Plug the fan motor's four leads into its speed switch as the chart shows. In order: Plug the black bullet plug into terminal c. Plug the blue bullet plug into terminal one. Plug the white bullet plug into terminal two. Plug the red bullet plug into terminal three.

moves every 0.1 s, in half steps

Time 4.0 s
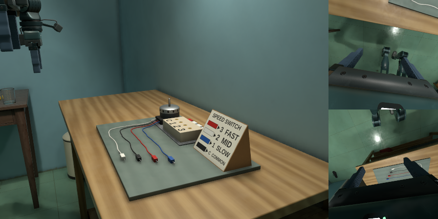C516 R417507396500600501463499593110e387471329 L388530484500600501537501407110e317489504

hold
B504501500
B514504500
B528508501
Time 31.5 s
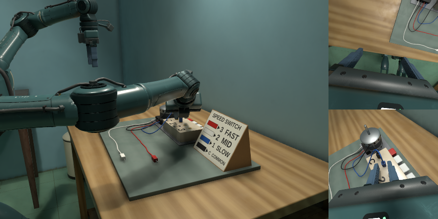C516 R511570475497565576600500504024e465535375 L428530517500600501538501408110e356490535

R481472464482496497500
R474478459474494495500
R468488458466494492500
R463494458464494493500
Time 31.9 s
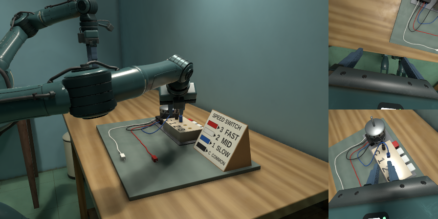C516 R506565466498578563600497507024e464526370 L428530517500600501538501408110e356490535

R461498459462494492500
R461498459462494492500
R461500459464494493500
R461502459464494493500
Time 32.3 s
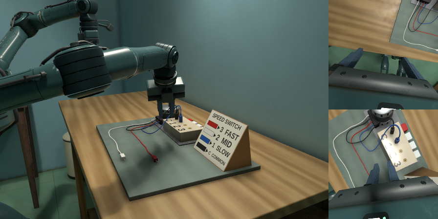C516 R498565458501592540599494512024e463516369 L428530517500600501538501408110e356490535

R461504459462492492500
R460502461461492494500
R461502459461494494500e486462518
R461502459462494492500
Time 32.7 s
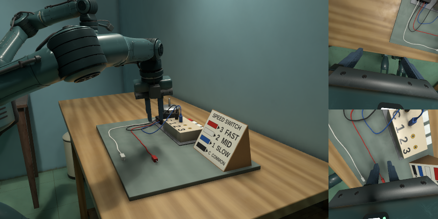C516 R489565449505599513598493519024e460509372 L428530517500600501538501408110e356489535

R461504459462494492500
R460504461462494492500
R460504461464494493500
R460506461464492493500
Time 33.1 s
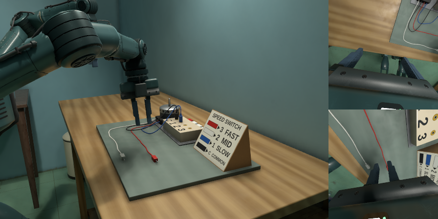C516 R481566440510598486596493525024e457503376 L428530517500600501538501408110e356489535

R462508462462492492500
R462508462462494492500
R464512463462494492500
R465514465464494493500
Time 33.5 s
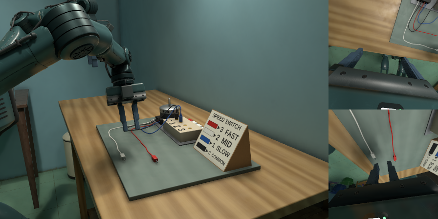C516 R473568432517590460595496532024e455500382 L428530517500600501538501408110e356489535

R471518472466494494500e487494540
R477518477470496494500
R485516485478498495500
R491512492487498499500
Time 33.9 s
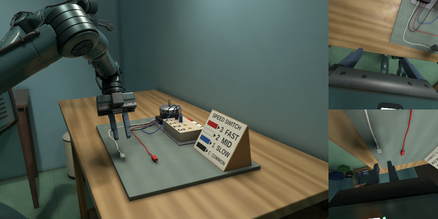C516 R468572427523578442594499535024e453500390 L428530517500600501538501408110e356489535

R497506497494498499500
hold
hold
R500502500
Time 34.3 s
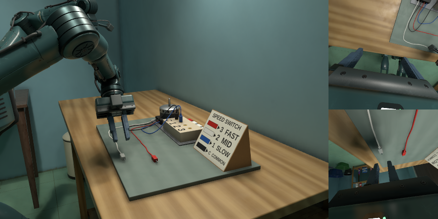C516 R467573426524576440593500536024e453500391 L428530517500600501538501408110e356489535

R500510500
R499522502
R499538502
R498546504502498501500
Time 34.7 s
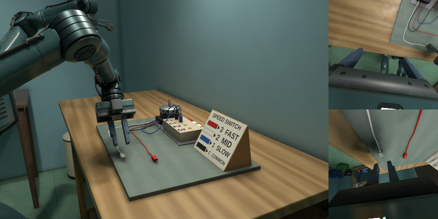C516 R467577427524576440593500536024e454503392 L428530517500600501538501408110e356489535

R499544502
R499534502
R500524500
R500514500
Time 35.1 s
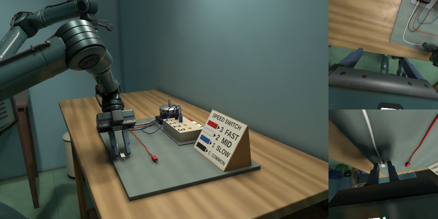C516 R467585427524577441593500537024e455507394 L428530517500600501538501408110e356489535

hold
hold
R500502500499500502476
hold
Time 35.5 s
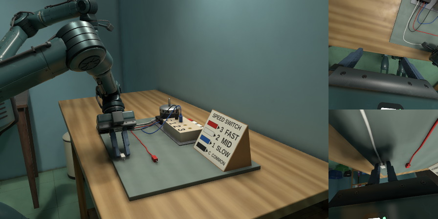C516 R467585427524577440593500537015e455507394 L428530517500600501538501408110e356489535

hold
hold
R498500499500500500500
R498494499
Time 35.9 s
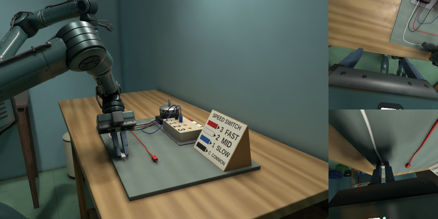C516 R467585427524577440593500537011e455507394 L428530517500600501538501408110e356489535

R500486500502500501500
R505474504506502501500
R508464508513504501500
R513460514523506503500
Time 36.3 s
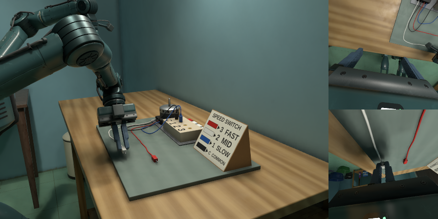C516 R468579428522581445594498535011e455505391 L428530517500600501538501408110e356489535

R518462519529508504500
R523466523533510503500
R526472526535510504500
R529474530537510505500
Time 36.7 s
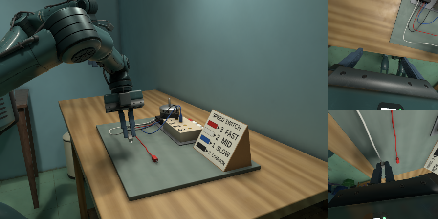C516 R473572433516593466596493528011e456502381 L428530517500600501538501408110e356489535

R530478530537510505500e505498459
R534480532538510503500
R534482532538508503500
R534484532537508505500
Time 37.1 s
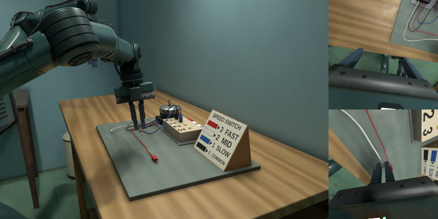C516 R480568440512599492598490519011e457503373 L428530517500600501538501408110e356489535

R535484535537510505500
R535486535537510505500
R537488535538510503500
R538488534538510503500
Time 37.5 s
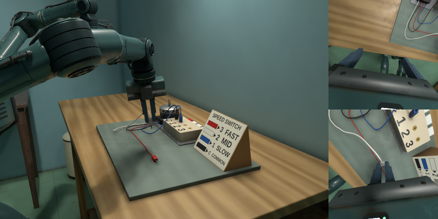C516 R488565448509598518599489509011e459507367 L428530517500600501538501408110e356489535

R538488534538510503500
R539490536537510505500
R539492536537510505500
R540494534537510505500
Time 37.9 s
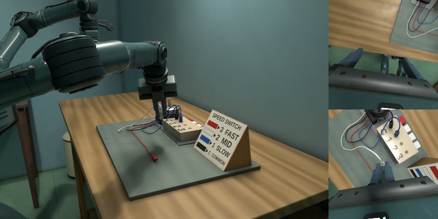C516 R496563455508590544600492499011e462513363 L428530517500600501538501408110e356489535

R540496534538510503500
R538502534538510503500
R536506533538510503500
R529512528535508504500
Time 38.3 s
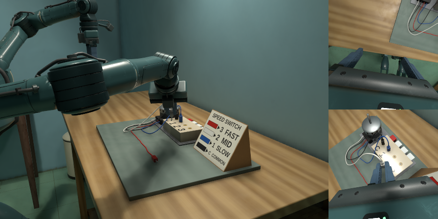C516 R504563462509575566599497490011e463522360 L428530517500600501538501408110e356489535

R523516523531508504500
R515514515523506503500e502528490
R508510506514504502500e499512491
R504506502e500506496
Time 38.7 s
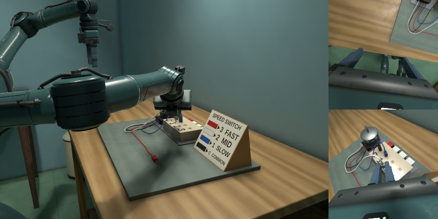C516 R507566465511564576599500486011e464528358 L428531517500600501538501408110e356490535

R502502501503500499500
R499500502
hold
hold
hold
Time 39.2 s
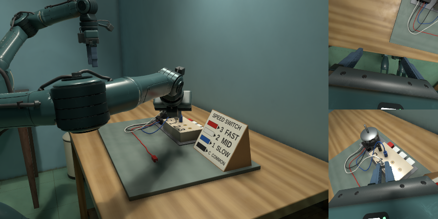C516 R507566465511564576599500486011e464529358 L428530517500600501538501408110e356489535

R509500504
R520502509
R530506515
R538506518
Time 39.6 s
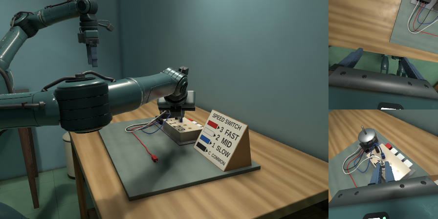C516 R511567467511564576599500486011e465530361 L428530517500600501538501408110e356489535

R529510514
R517512507
R506512502
R502510501
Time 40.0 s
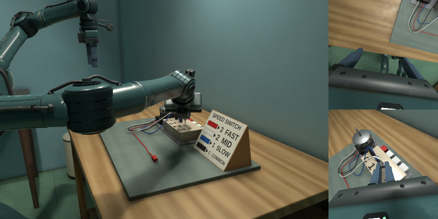C516 R515569469511564576599500486011e465533366 L428530517500600501538501408110e356489535

R500510500
R500510500
R500510496
R499508493
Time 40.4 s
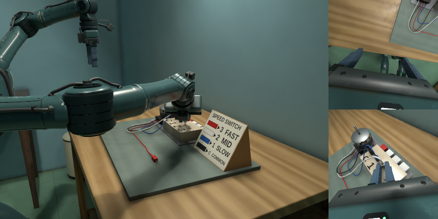C516 R515570469511563577599500486011e465534366 L428530517500600501538501408110e356489535

R500510496497502501500
R501510498
R500510500
hold
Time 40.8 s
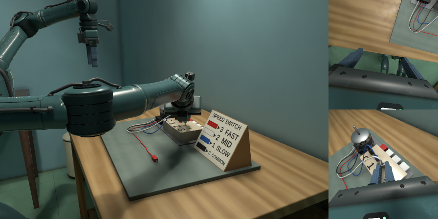C516 R515571469511563576599500485011e465534365 L428530517500600501538501408110e356489535

hold
R501514498
R501520498
R500530496
R500536496
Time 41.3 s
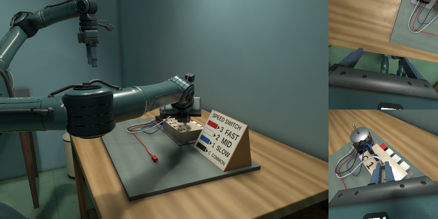C516 R515572469512563577599500485011e465535365 L428530517500600501538501408110e356489535

R500542496
R500546496
R500546496
R500536496
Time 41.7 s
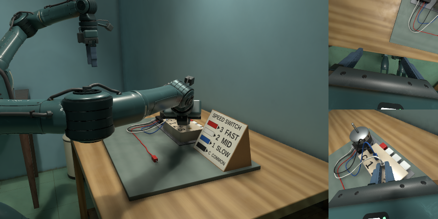C516 R515573469512561578599500485011e465536365 L427530517500600501538501408110e356489535

R500524496
R501512498
R500502500
R500496500
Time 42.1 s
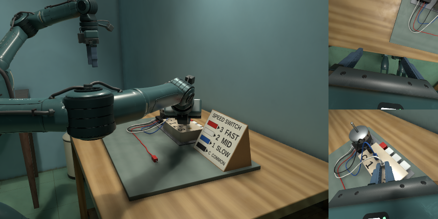C516 R515573469511564576599500485011e465535365 L428530517500600501538501408110e356490535

R500494500
hold
hold
R500500500
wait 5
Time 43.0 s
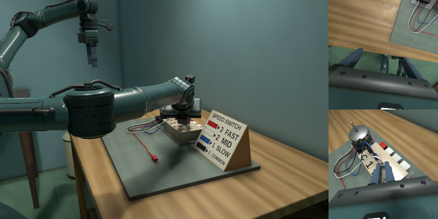C516 R515573469511564576599500485011e465535366 L428530517500600501538501408110e356489535

hold
hold
R500500500500500500513
hold
hold
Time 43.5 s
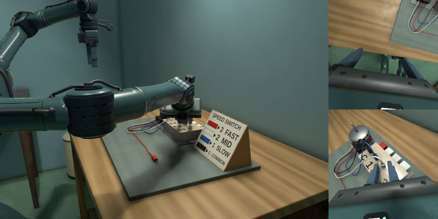C516 R515573469511564576599500485024e465535366 L428530517500600501538501408110e356489535

hold
R500498500
R498490495
R497480488
R495474476496498500500
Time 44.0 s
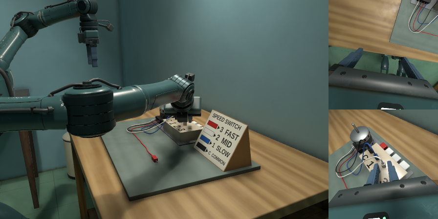C516 R515571468511564576599500485024e465534365 L428530517500600501538501408110e356489535

R492472473489496500500
R488474467479494498500
R483480464473492497500
R481488464467492497500
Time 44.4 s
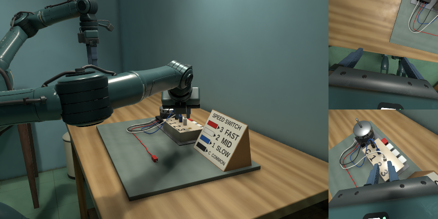C516 R512566461509574567599497490024e464527362 L428530517500600501538501408110e356489535

R479496463463492495500
R478500465463490495500
R479502463462490497500
R479504463460490496500
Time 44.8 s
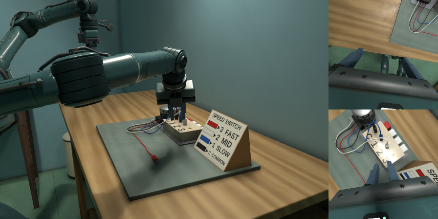C516 R508565453508589545600492498024e463519364 L428530517500600501538501408110e356489535

R476504464460490496500
R479504463462490497500
R479504463462490497500
R479504463462490497500
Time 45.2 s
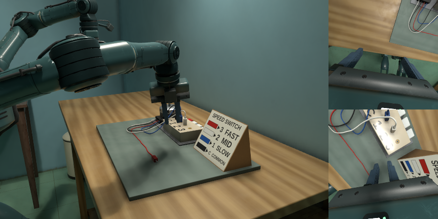C516 R503566445508598519599490507024e462513369 L428530517500600501538501408110e356489535

R478504465460490496500
R479506463461490494500
R478506465463490495500e490476524
R479506463462492497500
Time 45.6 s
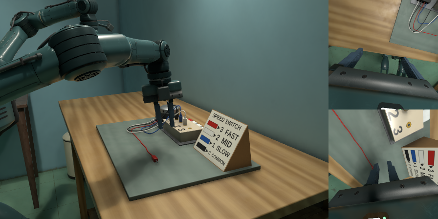C516 R498568437512599492598490518024e460509374 L428530517500600501538501408110e356489535

R478506465462492497500
R480508465462490497500
R482508466462490497500
R481510468460490496500
